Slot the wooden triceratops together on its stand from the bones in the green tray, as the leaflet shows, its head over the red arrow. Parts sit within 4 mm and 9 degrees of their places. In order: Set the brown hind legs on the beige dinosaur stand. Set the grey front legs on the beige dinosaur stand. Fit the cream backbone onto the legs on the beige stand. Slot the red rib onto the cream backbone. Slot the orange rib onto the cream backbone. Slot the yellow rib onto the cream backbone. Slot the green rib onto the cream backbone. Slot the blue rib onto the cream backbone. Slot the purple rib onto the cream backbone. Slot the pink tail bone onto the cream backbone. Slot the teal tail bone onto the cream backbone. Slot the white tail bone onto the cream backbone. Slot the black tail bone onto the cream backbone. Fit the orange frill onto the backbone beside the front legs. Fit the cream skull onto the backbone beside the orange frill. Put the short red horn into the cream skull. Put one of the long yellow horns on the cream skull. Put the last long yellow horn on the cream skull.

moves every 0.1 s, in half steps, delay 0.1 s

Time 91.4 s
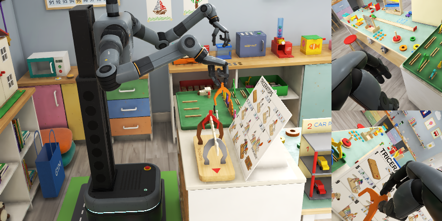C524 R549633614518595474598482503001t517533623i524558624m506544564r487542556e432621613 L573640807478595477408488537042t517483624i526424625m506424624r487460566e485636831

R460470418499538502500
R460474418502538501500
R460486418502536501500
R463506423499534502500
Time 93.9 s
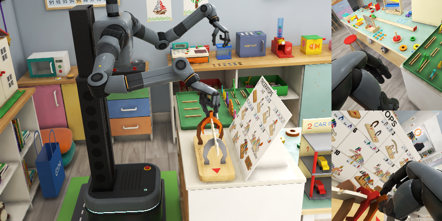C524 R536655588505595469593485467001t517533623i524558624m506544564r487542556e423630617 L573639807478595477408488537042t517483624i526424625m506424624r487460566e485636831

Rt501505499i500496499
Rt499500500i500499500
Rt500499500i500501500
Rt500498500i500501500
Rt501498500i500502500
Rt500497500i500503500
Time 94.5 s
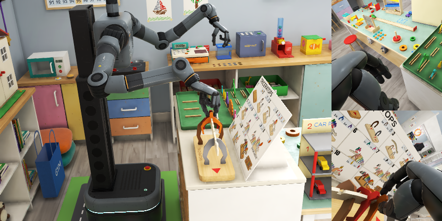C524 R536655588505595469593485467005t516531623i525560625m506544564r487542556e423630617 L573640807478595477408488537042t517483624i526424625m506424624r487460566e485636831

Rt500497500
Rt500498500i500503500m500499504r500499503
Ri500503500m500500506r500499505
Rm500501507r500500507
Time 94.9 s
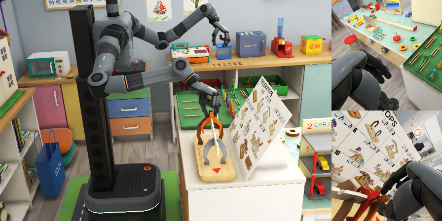C524 R536655588505595469593485467008t516528623i525563625m506543566r487541558e423630617 L573640807478595477408488537042t517483624i526424625m506424624r487460566e485636831

Rt500499500m500500506r500499506
Rm500500505r500499505
hold
Rm500500502r500500502
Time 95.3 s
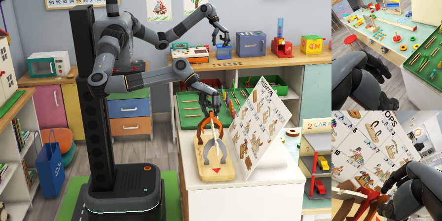C524 R536655588505595469593485467010t516528623i525565625m506544574r487540566e423630617 L573640807478595477408488537042t517483624i526424625m506424624r487460566e485636831

hold
R498500509498496499500t501494500i501507500m500500501
R493498523496488499500t501491500i501509500
R495496540494480500500t500492500
R498494554493472499500e479486497
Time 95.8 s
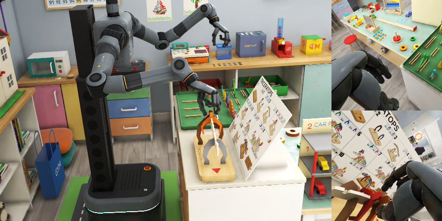C524 R535654593508594467596484475021t517521623i526572625m506544575r487540566e420630618 L573640807478595477408488537042t517483624i526424625m506424624r487460566e485636831

R510492562493466499500
R523492565492466501500
R538492567490466499500
R553492567491464498500
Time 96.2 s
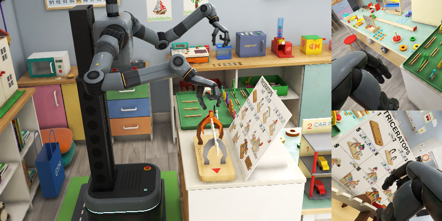C524 R539652604515592464598483498023t517519623i526574625m506544575r487540566e419627617 L573639807478595477408488537042t517483624i526424625m506424624r487460566e485636831

R562492566493464499500
R563492565493466499500
R565492566491466498500
R565490566491464498500
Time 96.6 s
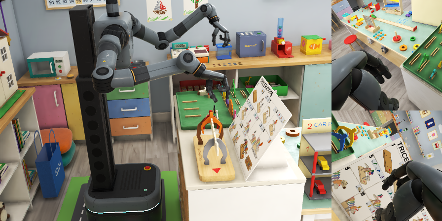C524 R552650619526590464595483524023t517519623i526574625m506544575r487540566e428623614 L573640807478595477408488537042t517483624i526424625m506424624r487460566e485636831

R565490566493464499500
R566492564493466499500
R566490564493466496500
R566490564493464496500
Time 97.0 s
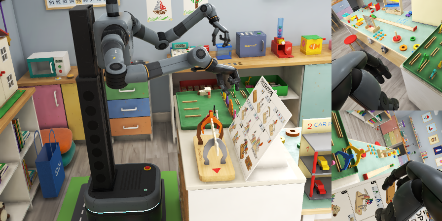C524 R569647635537587466584485552023t517519623i526574625m506544575r487540566e446619614 L573640807478595477408488537042t517483624i526424625m506424624r487460566e485636831

R565490566493464499500
R565490566493464499500
R567492566491464498500
R566492564491466498500
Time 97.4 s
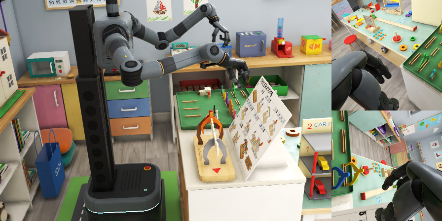C524 R583645650546584472567488573023t517519623i526574625m506544575r487540566e462619618 L573640807478595477408488537042t517483624i526424625m506424624r487460566e485636831

R565492566493466499500
R565494566493464499500
R563512562493466499500
R555542555494470498500
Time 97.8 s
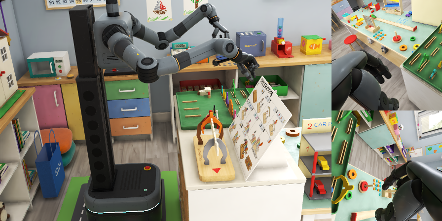C524 R597644664552583479546493589023t517519623i526574625m506544575r487540566e478619628 L573640807478595477408488537042t517483624i526424625m506424624r487460566e485636831

R540570542494478498500
R521590521497488497500
R506588505
R500570500
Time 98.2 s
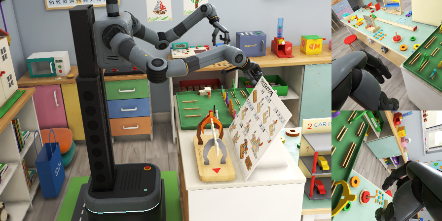C524 R603661670555582483536495593023t517519623i526574625m506544575r487540566e483625635 L573640807478595477408488537042t517483624i526424625m506424624r487460566e485636831

R499544502500500500500
R500520500
R500506500
hold
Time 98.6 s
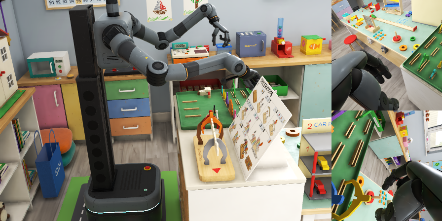C524 R603666670555582483536495593023t517519623i526574625m506544575r487540566e483627636 L573640807478595477408488537042t517483624i526424625m506424624r487460566e485636831

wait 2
R500520500t500503500i500498500
R499536502t500505500i499496500
R497542500
R500536500t500504500i500496500
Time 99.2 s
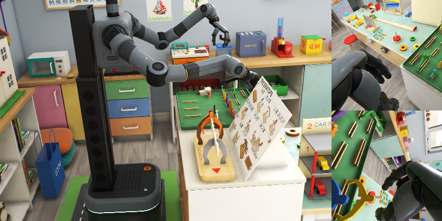C524 R603670670555582483536495593020t517521623i526572625m506544575r487540566e483628637 L573640807478595477408488537042t517483624i526424625m506424624r487460566e485636831

R500528500t500503500i500496500
R500520500t500503500i500496500
R500512500t500503500i500496500
Rt500504500i500496500
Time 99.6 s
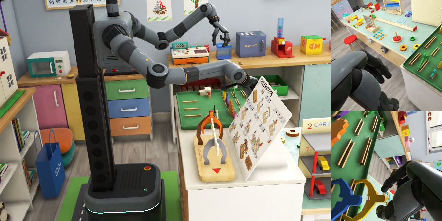C524 R603676670555582483536495593014t517525623i525567625m506544575r487540566e483630638 L573640807478595477408488537042t517483624i526424625m506424624r487460566e485636831

Ri500496500
Rt500504500i500496500
Rt500504500i500496500
R500498500i500496500
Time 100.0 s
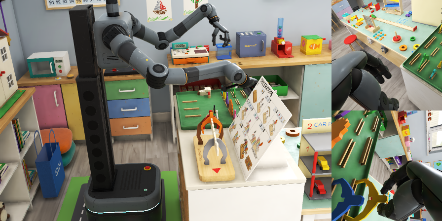C524 R603677670555582483536495593008t517529623i525562625m506544575r487540566e483630638 L573640807478595477408488537042t517483624i526424625m506424624r487460566e485636831

R500488500t500504500i500496500
R500476500t500504500i500495500
R500464500t501503499i500497499
R500456500t501506498i500494497m500500497r500500498
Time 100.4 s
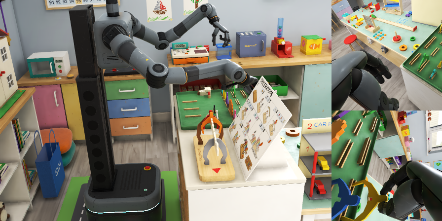C524 R603673670555582483536495593003t517532624i525559626m506544575r487540566e483629637 L573640807478595477408488537042t517483624i526424625m506424624r487460566e485636831

R500456500t501509497i499491496r500500497
R500464500m500500497
R500482500t501509498i499491497m500500497r500500497
R500496500m500500497r500500497
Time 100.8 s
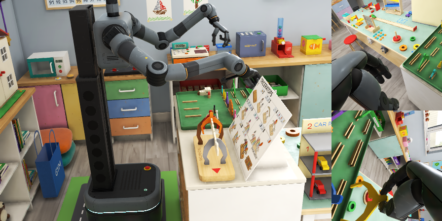C524 R603664670555582483536495593001t516534623i525558624m506544572r487540564e483626636 L573640807478595477408488537042t517483624i526424625m506424624r487460566e485636831

Rm500500497
Rm500500497r500500497
R500498500
R500476500t503508498i499490497m500500497r500501497
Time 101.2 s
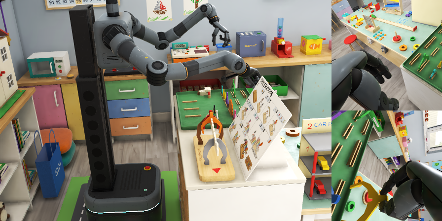C524 R603664670555582483536495593001t516534623i525558624m506544568r487540560e483626636 L573640807478595477408488537042t517483624i526424625m506424624r487460566e485636831

R497448500
R490420497500502500500m500500497r500501498
R480406493500504500500
R455414485500508500500
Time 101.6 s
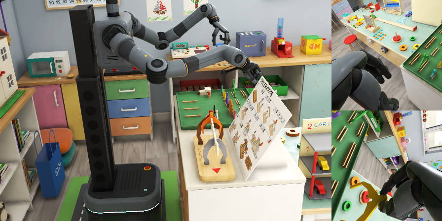C524 R602654670555582483536495593001t516534623i524558625m506544565r487541558e483623634 L573640807478595477408488537042t517483624i526424625m506424624r487460566e485636831

R430434474500512500500t502509497m500501499r500501499
R411460466501516498500
R403480462501518498500e406472438
R403492456501522498500
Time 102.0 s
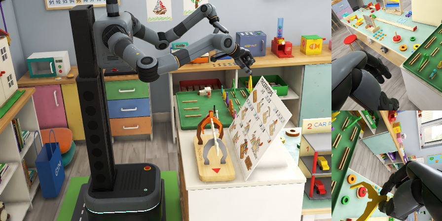C524 R586638663554581477546494589001t516534623i524558625m506545564r486542557e466616619 L573640807478595476408488537042t517483624i526424625m506424624r487460566e485637831

R407492449501528498500
R416492441503532500500
R428492436503536500500
R442492432501538498500e428476486
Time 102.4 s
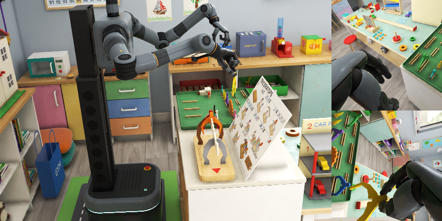C524 R567635651549581467564492577001t516534623i524558625m506545563r486543556e446607611 L573639807478595476408488537042t517483624i526424625m506424624r487460566e485637831

R455490430501538498500
R465490428501540498500
R470490427503540497500
R473490427503540497500
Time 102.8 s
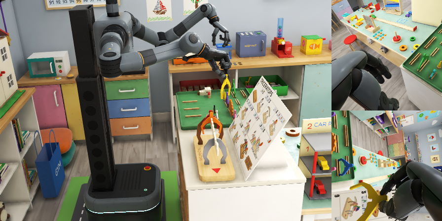C524 R557632636540580456582490556001t516534623i524558625m506545563r486543556e435608610 L573639807478595477408488537042t517483624i526424625m506424624r487460566e485636831

R473490427501540498500
R473490427500538497500
R472490426500540497500
R472490426501540498500
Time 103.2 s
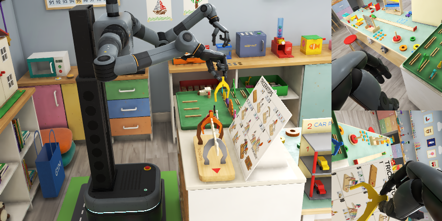C524 R551629620528580448594487531001t516534623i524558625m506545563r486543556e431612611 L573640807478595477408488537042t517483624i526424625m506424624r487460566e485636831

R473490427501540498500
R473490427501540498500
R473490427500540497500
R473492427500538497500
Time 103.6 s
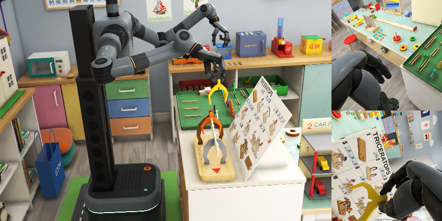C524 R546627607516581443599485506001t516534623i524558625m506545563r486543556e429613611 L573640807478595477408488537042t517483624i526424625m506424624r487460566e485636831

R473494427501538498500
R475504428503538497500e501494498
R476520432503536497500
R480544449500528500500
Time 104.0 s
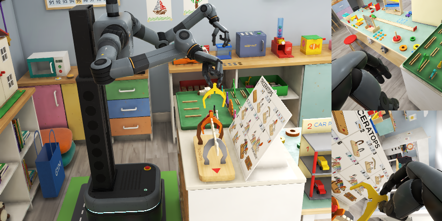C524 R539626589499582443595483474001t516534623i524558625m506545563r486543556e429614611 L573640807478595477408488537042t517483624i526424625m506424624r487460566e485637831

R486562467498518499500
R493572484498508499500
R497570495
R500562500e496514505
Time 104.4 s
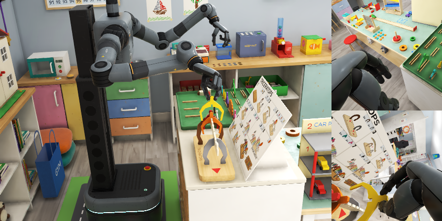C524 R536639583493582443592482464001t516534623i524558625m506545563r486543556e428618612 L573640807478595477408488537042t517483624i526424625m506424624r487460566e485637831

R500552500500500500500e497508503
R500532500
hold
hold
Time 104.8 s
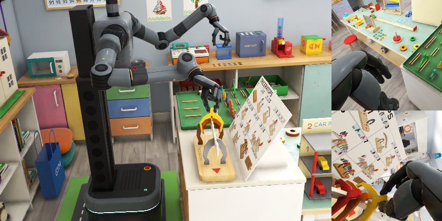C524 R536648583493582443592482464001t516534623i524558625m506545563r486543556e427620613 L573640807478595477408488537042t517483624i526424625m506424624r487460566e485636831

hold
R500506500500496497500
R499510502502490494500
R497514500
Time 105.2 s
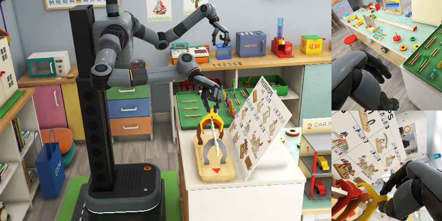C524 R536648583495582443592481466001t516534623i524558625m506545563r486543556e425621613 L573640807478595477408488537042t517483624i526424625m506424624r487460566e485636831

R497516500
R500520500
R500524500
R500524500
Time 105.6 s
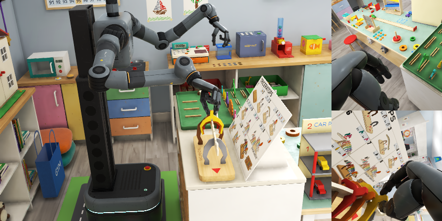C524 R536652583498582443593480468001t516534623i524558625m506545563r486543556e424622614 L573640807478595477408488537042t517483624i526424625m506424624r487460566e485636831

R500524500
Rt503508498i499490496
R500506500
hold
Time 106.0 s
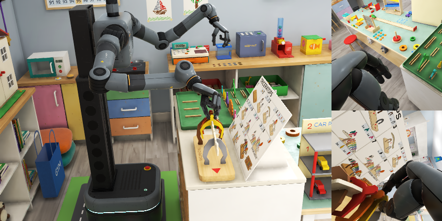C524 R536655583498582443593480468001t516534623i524558625m506545563r486543556e424624615 L573639807478595477408488537042t517483624i526424625m506424624r487460566e485636831

hold
Rt501504499i499495498
Rt500501500i500500501
Rt500499500i500501500
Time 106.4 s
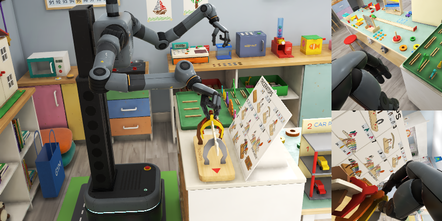C524 R536655583498582443593480468002t516533623i525558625m506545563r486543556e424624615 L573640807478595477408488537042t517483624i526424625m506424624r487460566e485636831

Rt500498500i500501500
Rt500497500i500502499
Rt500497500i500503500
Rt500497500i500504500
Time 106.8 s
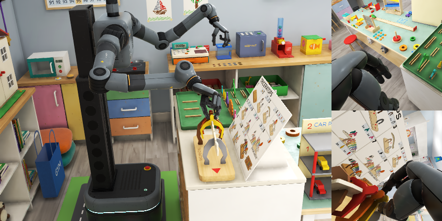C524 R536655583498582443593480468006t516530623i525561625m506545563r486543556e424624615 L573640807478595477408488537042t517483624i526424625m506424624r487460566e485636831

Ri500504500m500499505r500499504
Rt501499500m500498507r500499505
Rt501499500m500498507r500499505
Rm500500506r500499506
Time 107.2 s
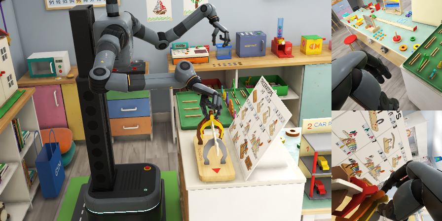C524 R536655583498582443593480468009t517528623i525565625m506543570r487541561e424624615 L573640807478595477408488537042t517483624i526424625m506424624r487460566e485636831

Rm500501505r500499505
Rr500499504
hold
hold
R502478510500498500500t500494500i501506500
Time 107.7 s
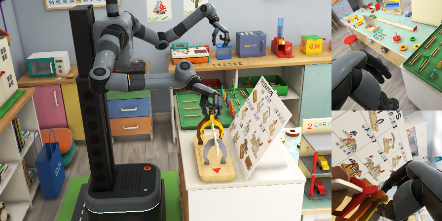C524 R536655583498582443593480468010t517528623i525565625m506544575r487540566e424624615 L573640807478595477408488537042t517483624i526424625m506424624r487460566e485636831

R506458524500492500500t500491500i501509500
R516468556502484501500e505476491
R525492587505476504500
R531508603505470504500i500501500
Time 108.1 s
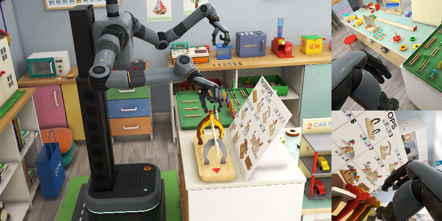C524 R538649591502583444595481475022t517520623i526573625m506544575r487540566e425620613 L573639807478595477408488537042t517483624i526424625m506424624r487460566e485637831

R532512604506470502500
R532514604507470504500
R531514603507470504500
R531514603506470502500
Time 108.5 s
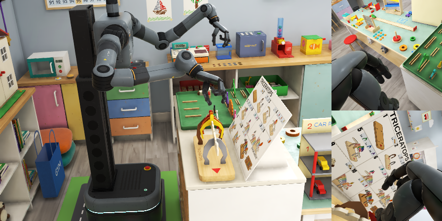C524 R546651614511585449599485497023t517519623i526574625m506544575r487540566e431621613 L573639807478595477408488537042t517483624i526424625m506424624r487460566e485637831

R532514604506470502500e535498499
R532514604506468502500
R531514603506468502500
R531514603507470504500
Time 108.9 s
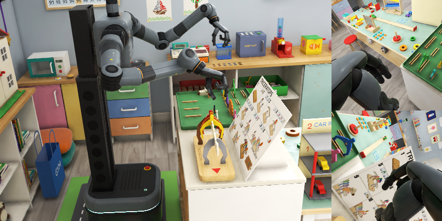C524 R553654637521587455597487519023t517519623i526574625m506544575r487540566e440623614 L573640807478595477408488537042t517483624i526424625m506424624r487460566e485636831

R532514604507470504500
R533514602506470502500
R532514601506470502500
R531514603507468504500
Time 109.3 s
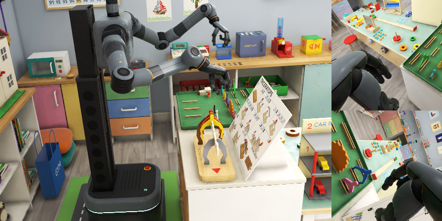C524 R560657660527589464591488539023t517519623i526574625m506544575r487540566e451628618 L573640807478595477408488537042t517483624i526424625m506424624r487460566e485636831

R531514603507468504500
R532514601506470502500
R533514602506470502500
R533514602507470504500
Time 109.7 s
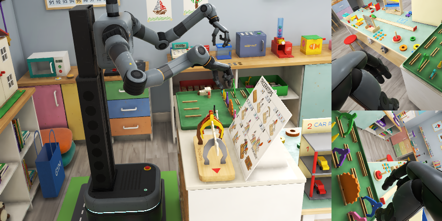C524 R566659682531591475580489558023t517519623i526574625m506544575r487540566e464632626 L573639807478595477408488537042t517483624i526424625m506424624r487460566e485636831

R532514601507470504500
R531514603506470502500
R532514604506470502500
R533514602507470504500
